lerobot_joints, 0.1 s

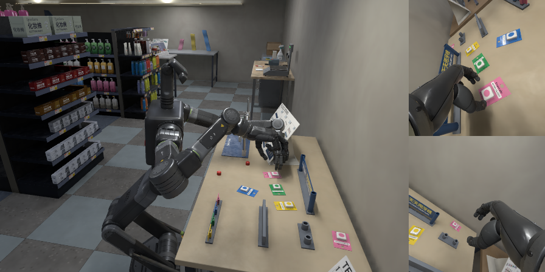R joints -6 93 41 130 64 -74 54, 428 -380 351, 42 -7 -90, 89 -16 43, 53, tips 15 13 125, 24 81 126, 7 81 125, -10 40 66, -21 39 59. L joints 71 5 -42 42 76 -87 -70, 596 33 67, 0 0 -100, 7 100 0, 53, tips 15 -13 125, 24 -81 126, 6 -81 125, -10 -40 66, -21 -39 59. Torso joints 279. Base. Camera 102 -1292 827, 6 91 -40, 100 -7 1
{"right_j1.pos": -5.8, "right_j2.pos": 92.7, "right_j3.pos": 40.7, "right_j4.pos": 130.3, "right_j5.pos": 63.8, "right_j6.pos": -73.6, "right_j7.pos": 54.0, "right_grip.pos": 55, "right_thumb_x.pos": 15.3, "right_thumb_y.pos": 12.6, "right_thumb_z.pos": 124.6, "right_index_x.pos": 23.7, "right_index_y.pos": 80.9, "right_index_z.pos": 125.6, "right_middle_x.pos": 6.6, "right_middle_y.pos": 80.6, "right_middle_z.pos": 125.2, "right_ring_x.pos": -9.8, "right_ring_y.pos": 40.3, "right_ring_z.pos": 66.3, "right_little_x.pos": -21.4, "right_little_y.pos": 39.1, "right_little_z.pos": 59.4, "left_j1.pos": 70.5, "left_j2.pos": 5.3, "left_j3.pos": -41.7, "left_j4.pos": 41.9, "left_j5.pos": 75.7, "left_j6.pos": -86.6, "left_j7.pos": -69.8, "left_grip.pos": 55, "left_thumb_x.pos": 15.1, "left_thumb_y.pos": -12.8, "left_thumb_z.pos": 124.5, "left_index_x.pos": 23.7, "left_index_y.pos": -81.1, "left_index_z.pos": 125.8, "left_middle_x.pos": 6.0, "left_middle_y.pos": -80.9, "left_middle_z.pos": 125.4, "left_ring_x.pos": -9.6, "left_ring_y.pos": -40.2, "left_ring_z.pos": 65.9, "left_little_x.pos": -21.4, "left_little_y.pos": -39.3, "left_little_z.pos": 59.3, "t1.pos": 279.4, "forward.pos": 0.0, "left.pos": 0.0, "turn_left.pos": 0.0}

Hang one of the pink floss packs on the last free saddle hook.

{"right_j1.pos": -5.9, "right_j2.pos": 92.8, "right_j3.pos": 40.7, "right_j4.pos": 130.3, "right_j5.pos": 63.8, "right_j6.pos": -73.6, "right_j7.pos": 54.0, "right_grip.pos": 55, "right_thumb_x.pos": 15.3, "right_thumb_y.pos": 12.9, "right_thumb_z.pos": 124.6, "right_index_x.pos": 23.6, "right_index_y.pos": 80.5, "right_index_z.pos": 125.6, "right_middle_x.pos": 6.6, "right_middle_y.pos": 80.6, "right_middle_z.pos": 125.1, "right_ring_x.pos": -9.8, "right_ring_y.pos": 40.3, "right_ring_z.pos": 66.3, "right_little_x.pos": -21.3, "right_little_y.pos": 39.1, "right_little_z.pos": 58.8, "left_j1.pos": 69.5, "left_j2.pos": 4.7, "left_j3.pos": -41.9, "left_j4.pos": 40.1, "left_j5.pos": 75.2, "left_j6.pos": -85.0, "left_j7.pos": -71.5, "left_grip.pos": 56, "left_thumb_x.pos": 15.3, "left_thumb_y.pos": -13.1, "left_thumb_z.pos": 124.5, "left_index_x.pos": 23.7, "left_index_y.pos": -81.3, "left_index_z.pos": 125.8, "left_middle_x.pos": 6.0, "left_middle_y.pos": -81.0, "left_middle_z.pos": 125.3, "left_ring_x.pos": -9.6, "left_ring_y.pos": -40.2, "left_ring_z.pos": 65.5, "left_little_x.pos": -21.4, "left_little_y.pos": -38.8, "left_little_z.pos": 59.7, "t1.pos": 279.4, "forward.pos": 0.0, "left.pos": 0.0, "turn_left.pos": 0.0}
